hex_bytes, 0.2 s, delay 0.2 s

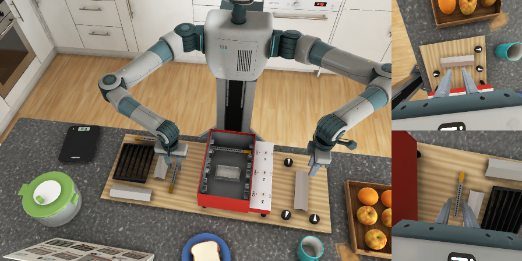R -156 1191 718, 0 100 1, -98 -1 17, 32. L 392 1072 621, 0 100 0, -18 0 -98, 32. Base. Camera 2193, -4 79 61, 100 5 0

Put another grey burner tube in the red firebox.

7FF8087FC800800800BFD7F97FD800800800800C01800800800
